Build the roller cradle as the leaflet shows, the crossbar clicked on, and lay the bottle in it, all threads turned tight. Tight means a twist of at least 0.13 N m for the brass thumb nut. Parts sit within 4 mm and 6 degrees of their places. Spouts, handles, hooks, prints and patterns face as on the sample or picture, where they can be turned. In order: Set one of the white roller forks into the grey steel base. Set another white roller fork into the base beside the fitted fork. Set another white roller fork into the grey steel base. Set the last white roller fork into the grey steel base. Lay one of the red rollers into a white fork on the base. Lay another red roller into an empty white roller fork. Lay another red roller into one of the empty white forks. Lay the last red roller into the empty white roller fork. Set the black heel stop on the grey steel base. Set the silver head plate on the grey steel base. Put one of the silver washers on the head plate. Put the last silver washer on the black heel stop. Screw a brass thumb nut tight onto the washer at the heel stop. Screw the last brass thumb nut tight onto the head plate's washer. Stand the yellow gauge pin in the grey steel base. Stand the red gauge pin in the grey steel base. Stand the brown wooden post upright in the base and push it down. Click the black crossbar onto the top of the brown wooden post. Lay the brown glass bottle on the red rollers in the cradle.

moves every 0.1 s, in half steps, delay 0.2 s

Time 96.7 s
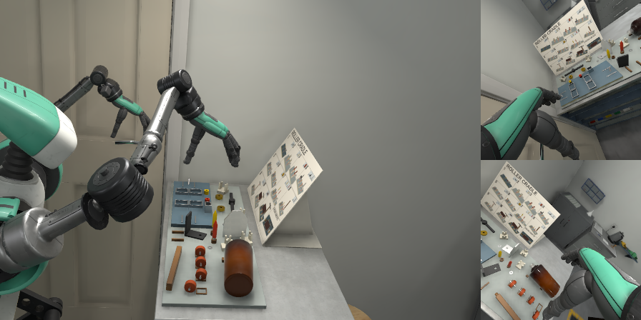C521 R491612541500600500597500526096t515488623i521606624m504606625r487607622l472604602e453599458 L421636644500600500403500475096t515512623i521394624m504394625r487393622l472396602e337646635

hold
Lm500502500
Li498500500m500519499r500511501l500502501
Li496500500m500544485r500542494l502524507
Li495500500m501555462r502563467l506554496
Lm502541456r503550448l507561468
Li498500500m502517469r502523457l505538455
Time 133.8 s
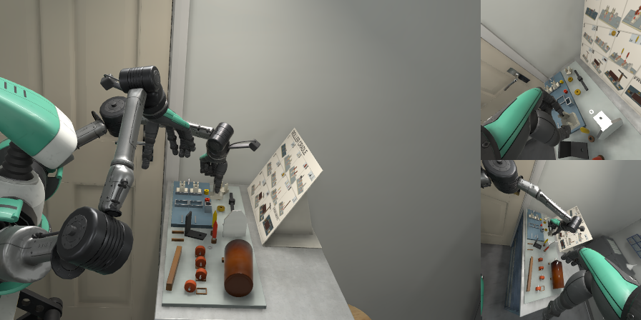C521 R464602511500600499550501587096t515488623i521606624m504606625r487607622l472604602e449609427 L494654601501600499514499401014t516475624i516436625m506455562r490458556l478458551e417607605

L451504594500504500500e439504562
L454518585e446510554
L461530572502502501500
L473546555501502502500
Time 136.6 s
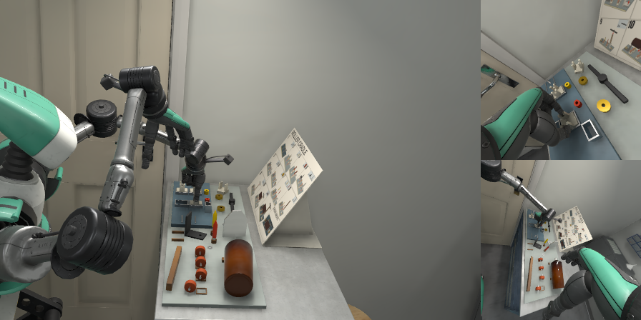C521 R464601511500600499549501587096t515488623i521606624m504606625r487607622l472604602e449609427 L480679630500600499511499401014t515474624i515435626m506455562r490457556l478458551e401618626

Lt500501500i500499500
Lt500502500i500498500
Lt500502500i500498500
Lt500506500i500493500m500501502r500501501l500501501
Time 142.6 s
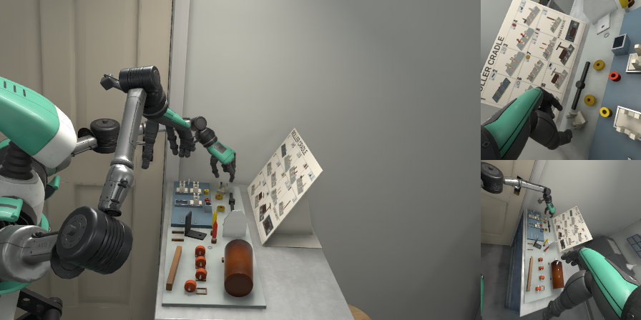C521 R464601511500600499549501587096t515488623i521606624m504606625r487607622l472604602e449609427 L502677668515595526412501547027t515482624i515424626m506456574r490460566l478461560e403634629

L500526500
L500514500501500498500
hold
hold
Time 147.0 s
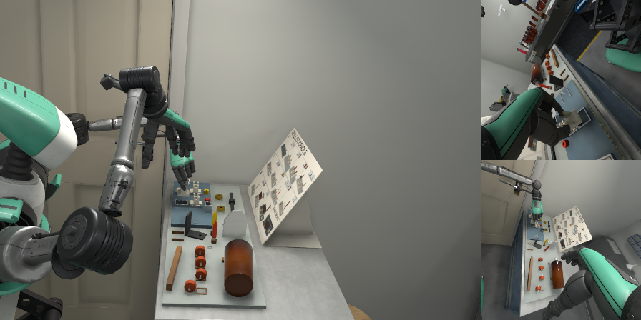C521 R464601511500600499549501587096t515488623i521606624m504606625r487607622l472604602e449609427 L468671629531595503490500599014t515473624i515435625m507455563r490458556l478458551e373635640

hold
hold
Lt502487497r500499500
hold
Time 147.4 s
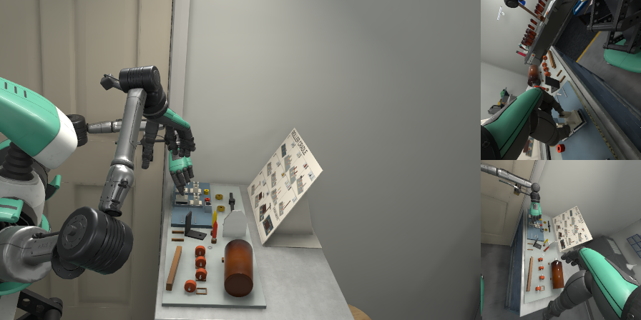C521 R464601511500600499549501587096t515488623i521606624m504606625r487607622l472604602e449609427 L467674629531595503490501600014t515473624i515435625m507455563r490458556l478458551e373636640

hold
L500504500
L500510500498498501500
L500514500
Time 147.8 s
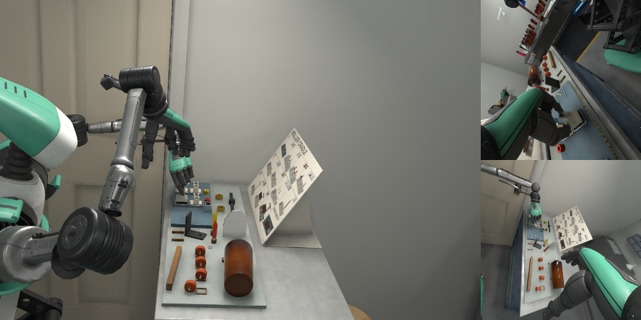C521 R464601511500600499549501587096t515488623i521606624m504606625r487607622l472604602e449609427 L467674629531595503490501600013t516473624i515435625m507455563r490457556l478458551e373636640

L500516500
L500516500
L500514500
L500508500
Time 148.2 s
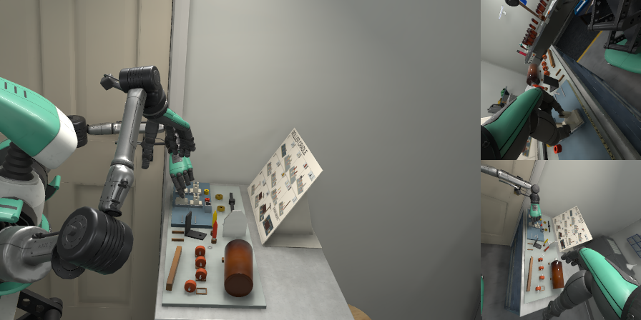C521 R464601511500600499549501587096t515488623i521606624m504606625r487607622l472604602e449609427 L468677629531595502489502599013t516473624i515435625m507455563r490457556l478458551e373637640

hold
hold
Lt501491498i501509498
Lt500497499i500503499
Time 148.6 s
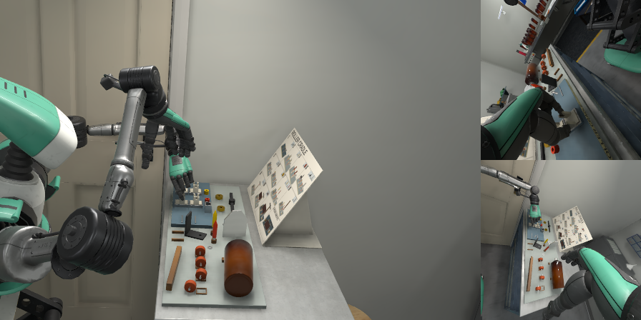C521 R464601511500600499549501587096t515488623i521606624m504606625r487607622l472604602e449609427 L468678629531595502489502599013t516473624i515435625m507455563r490457556l478458551e373637640

Lt500501500i500499500
Lt500501500i500499500
Lt500502500i500498500
Lt500502500i500498500
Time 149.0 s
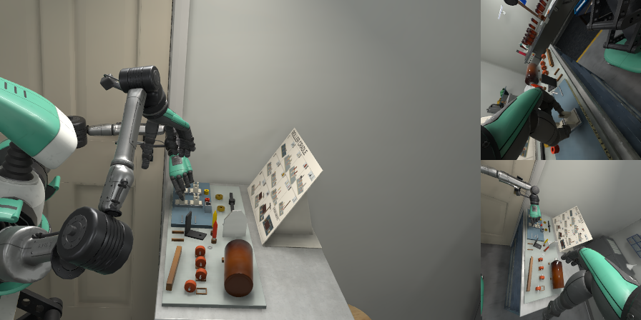C521 R464601511500600499549501587096t515488623i521606624m504606625r487607622l472604602e449609427 L468678629531595502489502599016t515475624i515433625m507455563r490457556l478458551e373637640

Lt500506500i500494500m500500502r500501501l500501501
Lt500506500i500493500m500501506r500501502
Lm500502507r500502506l500501504
Lm500501507r500501504l501501503
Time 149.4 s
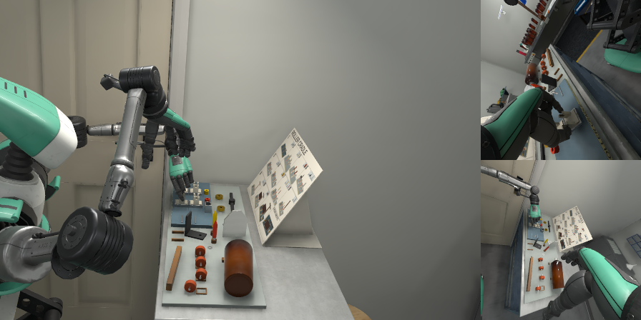C521 R464601511500600499549501587096t515488623i521606624m504606625r487607622l472604602e449609427 L468679629531595502489502599023t515480624i515428625m507456565r490458557l478459551e373637640

Lm500500505r500503504l501501506
Lm500500504r500502503
Lr500501503l500501504
Ll500500502
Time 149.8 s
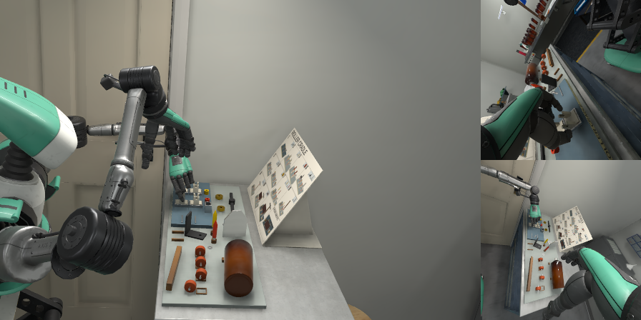C521 R464601511500600499549501587096t515488623i521606624m504606625r487607622l472604602e449609427 L468679629531595502489502599026t515482624i515425625m507457573r490461563l479461557e373637640

Lr500499501
L500488500r500499501
L501472498r500499501
L503450488500494500500r500500501
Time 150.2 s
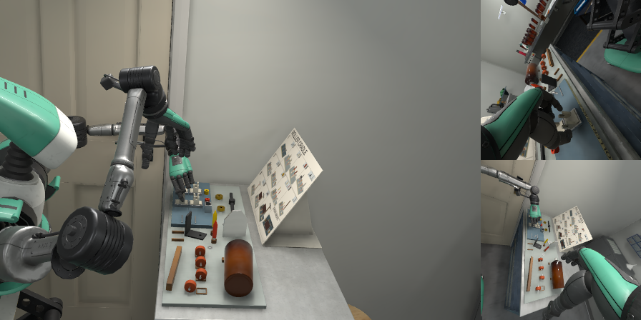C521 R464601511500600499549501587096t515488623i521606624m504606625r487607622l472604602e449609427 L468678629531595502489502599026t515482624i515425625m507457574r490460565l479461559e373637640

L507436475501486502500
L514442458500476506500
L520460443498466508500e504482499
L522478435495462509500e502484499
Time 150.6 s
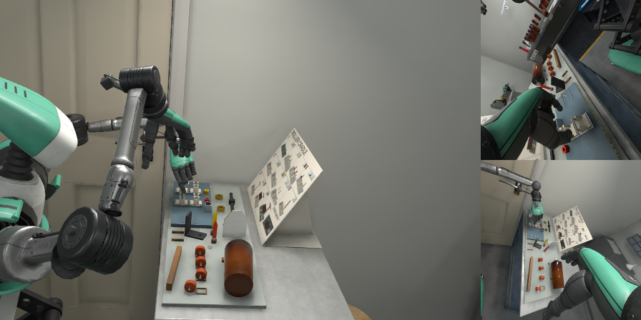C521 R464601511500600499549501587096t515488623i521606624m504606625r487607622l472604602e449609427 L469667624528596505480501598026t515482624i515425625m507457574r490460566l479461559e373635640

L522490435495462509500e507490498
L522498435495462509500e509492498
L522498435496462507500e513488497
L522498435494462507500
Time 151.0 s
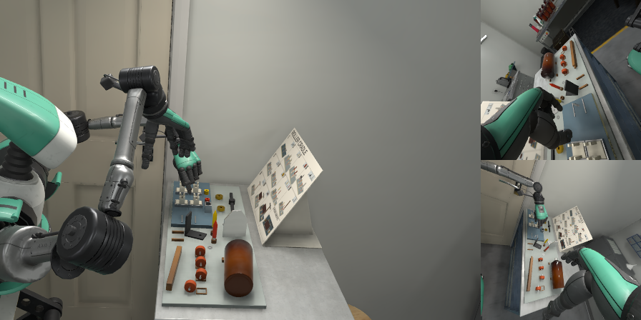C521 R464601511500600499549501587096t515488623i521606624m504606625r487607622l472604602e449609427 L473664611519598509454501589026t515482624i515425625m507457574r490460566l479461559e375632639

L521500437494462507500
L523498438494460507500
L523498438492460506500
L521498437492462506500
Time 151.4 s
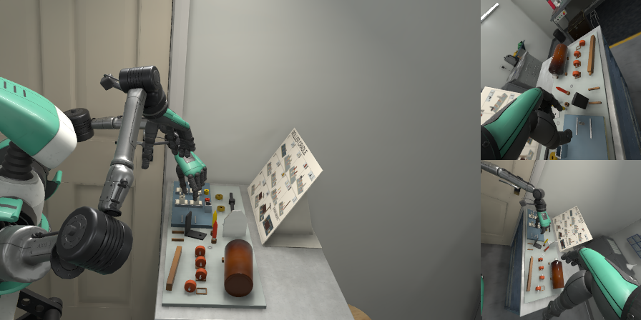C521 R464601511500600499549501587096t515488623i521606624m504606625r487607622l472604602e449609427 L477664598511599510431500573026t515482624i515425625m507457574r490460566l479461559e379629638

L519500437492462506500e530478488
L521500437491460504500e533470484
L521498437491460504500
L521498437491462504500
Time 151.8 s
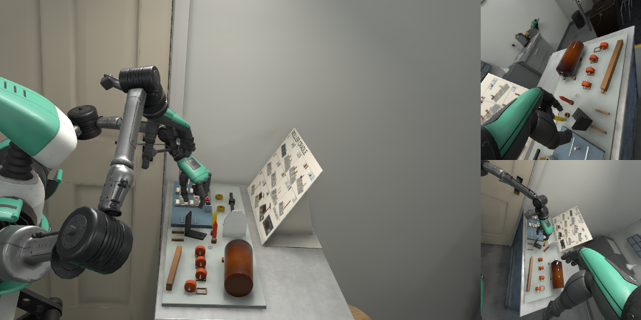C521 R464601511500600499549501587096t515488623i521606624m504606625r487607622l472604602e449609427 L481664584504600506414500551026t515482624i515425625m507457574r490460566l479461559e386624635

L521500439491462504500
L521500439491462502500
L519504439489460501500
L519514437489462501500
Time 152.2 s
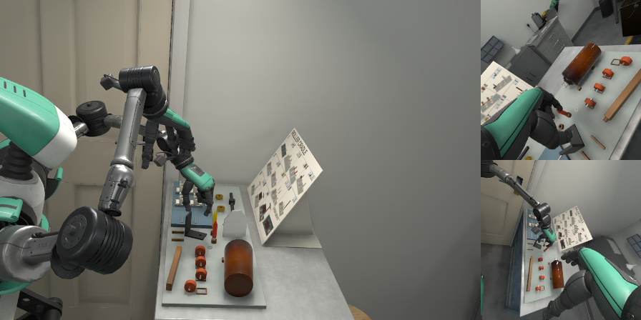C521 R464601511500600499549501587096t515488623i521606624m504606625r487607622l472604602e449609427 L485664571500600501403500525026t515482624i515425625m507457574r490460566l479461559e395620630

L518526441490464499500e544480467
L515544454494472500500
L508554471496480499500
L504550486496490499500
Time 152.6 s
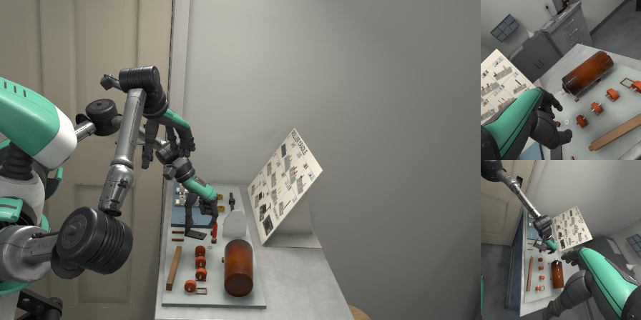C521 R464601511500600499550501587096t515488623i521606624m504606625r487607622l472604602e449609427 L489670559500600494400500501026t515482624i515425625m507457574r490460566l479461559e405616623

L501536496
L500518500
hold
hold
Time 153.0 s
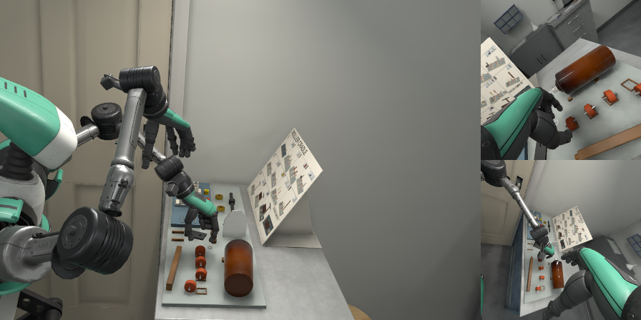C521 R464601511500600499549501587096t515488623i521606624m504606625r487607622l472604602e449609427 L489678557500600492400500496026t515482624i515425625m507457574r490460566l479461559e407619622

hold
hold
L499508502
L499518502502498501500
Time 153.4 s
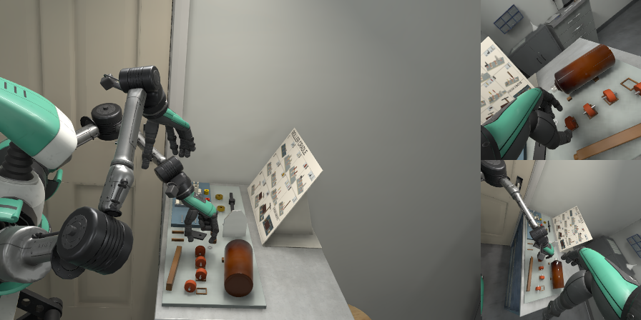C521 R464601511500600499549501587096t515488623i521606624m504606625r487607622l472604602e449609427 L489678557500600492400500496026t515482624i515425625m507457574r490460566l479461559e407619622

L500532500
L500538500
L498532499
L498520499
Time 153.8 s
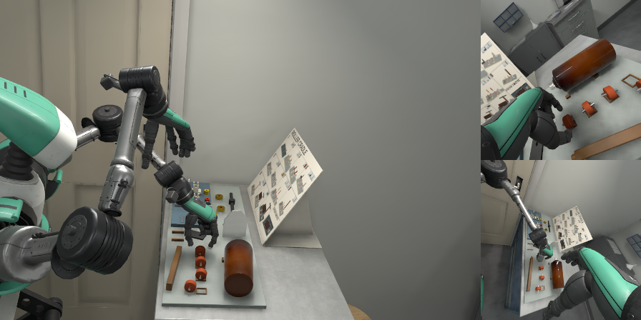C521 R464601511500600499549501587096t515488623i521606624m504606625r487607622l472604602e449609427 L489684557500600493400500495026t515482624i515425625m507457574r490460566l479461559e408622622

L498510499e503498497
hold
hold
Lt500497500i500503500
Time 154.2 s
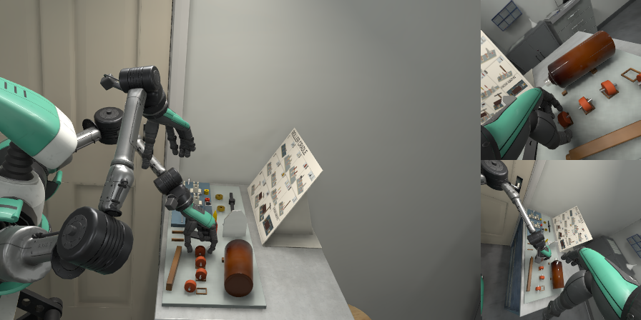C521 R464601511500600499549501587096t515488623i521606624m504606625r487607622l472604602e449609427 L489687557500600493400500495026t515482624i515425625m507457574r490460566l479461559e409622622

Lt500495500i500505500
Li500505500
Lt500496500i500505500
Lt500496500i500505500
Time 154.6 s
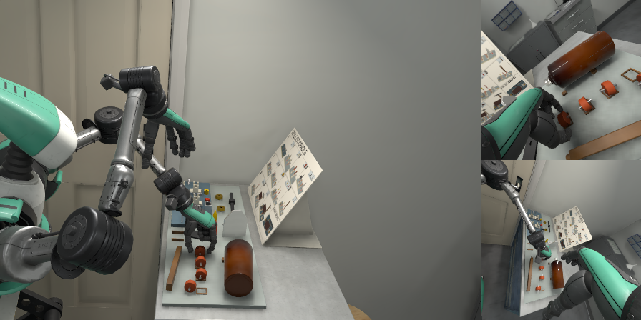C521 R464601511500600499549501587096t515488623i521606624m504606625r487607622l472604602e449609427 L489687557500600493400500495020t515478624i515429625m507457574r490460566l479461559e409622622

Lt500496500i500505500
Lt500496500i500505500
Lt499500500i500501500
Lt500495499i501506498
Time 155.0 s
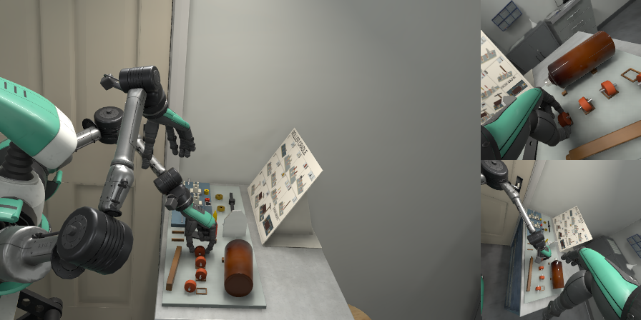C521 R464601511500600499549501587096t515488623i521606624m504606625r487607622l472604602e449609427 L489687557500600493400500495015t516475625i515433626m507457574r490460566l479461559e409622622

Lt500490498i501510497m500500497r500500498l500500497
Lt501487496i502513496r500500497l501500497
Lt501487497m500500497
Lt501487497i502513497m500500497r500500497l501499498
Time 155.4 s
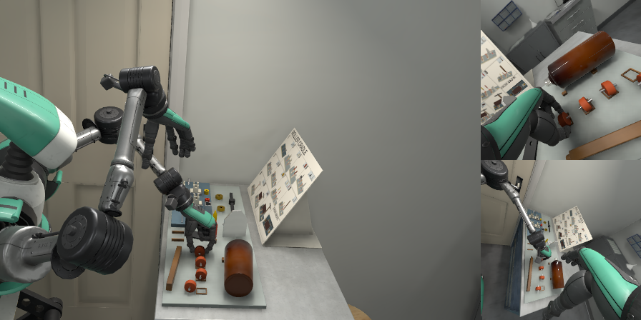C521 R464601511500600499549501587096t515488623i521606624m504606625r487607622l472604602e449609427 L489687557500600493400500495013t515474624i515435625m507457572r490460564l479461557e409622622

Lm500500497r500500497l500500498
Lm500500497l500500498
L500496500m500500497r500500497l500500498
L500488500
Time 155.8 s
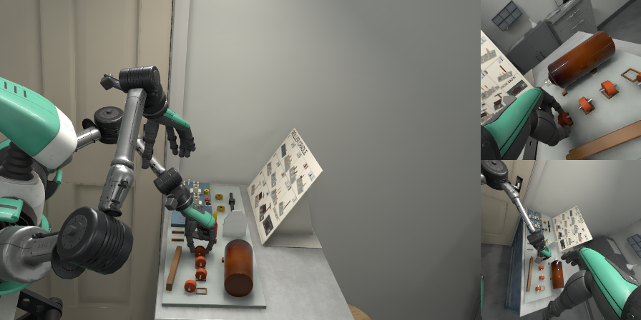C521 R464601511500600499549501587096t515488623i521606624m504606625r487607622l472604602e449609427 L489687557500600493400500495013t515473624i515435626m507457568r491460561l479460555e409622622

L500472500m500500497r500499497l500499498
L498448506
L496428514
L490422537501498498500m500499498r499499499l500499499e462476517
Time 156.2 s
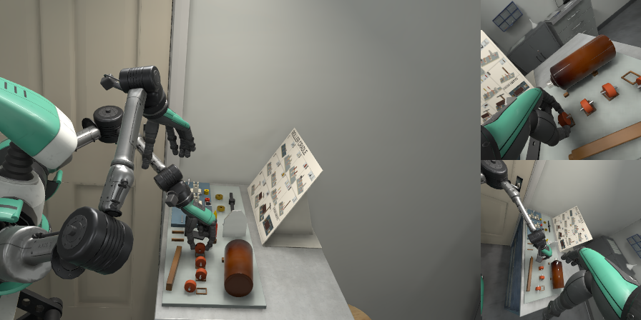C521 R464601511500600499549501587096t515488623i521606624m504606625r487607622l472604602e449609427 L489681558500600493400500495013t515474624i515435626m507457565r491460557l479459552e408620623

L483428562501498496500e444486530
L474452586502498494500e429502541
L471476600502498492500t502487497m500499499r500498499e419516544
L468492607504498493500
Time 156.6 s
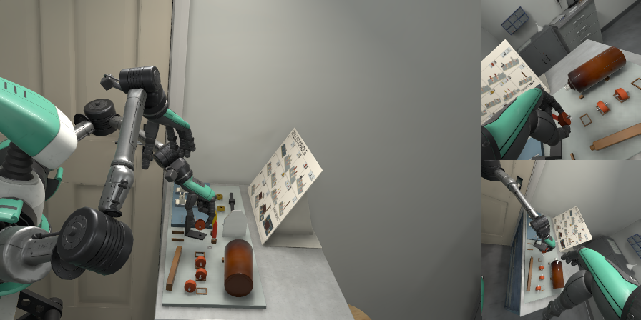C521 R464601511500600499549501587096t515488623i521606624m504606625r487607622l472604602e449609427 L486667569503600494400503494013t515474624i515435626m507456563r490459557l478458551e397618629

L468500609504498493500
L468500607504498493500
L468500607504498493500
L468500607504498493500
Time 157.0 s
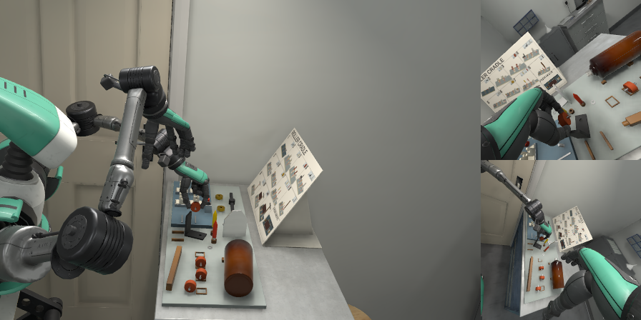C521 R464601511500600499549501587096t515488623i521606624m504606625r487607622l472604602e449609427 L481666592510599496401509493014t516474624i515435626m507455562r490457556l478458551e379625637

L468500607504496493500
L468498607504496493500
L468498607504498493500
L468500607504498493500
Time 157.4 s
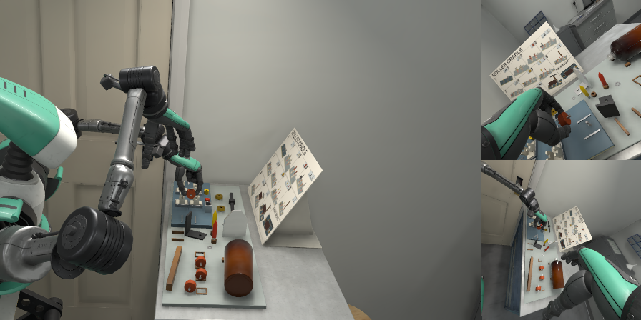C521 R464601511500600499549501587096t515488623i521606624m504606625r487607622l472604602e449609427 L475666615515599499402515491014t516474624i515435626m507455562r490457556l478458551e364633640

L468500607504498493500
L468500607504496493500
L469502606504496493500
L473514590504498495500
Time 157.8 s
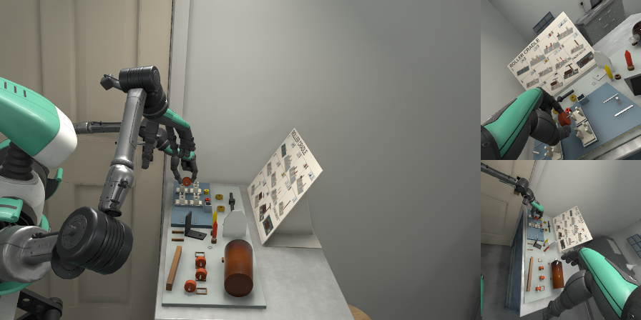C521 R464601511500600499549501587096t515488623i521606624m504606625r487607622l472604602e449609427 L469666638521598502403521490014t516474624i515435626m507455562r490457556l478458551e353639640

L479526569504498495500
L489532539
L496528515
L499516502500500500500
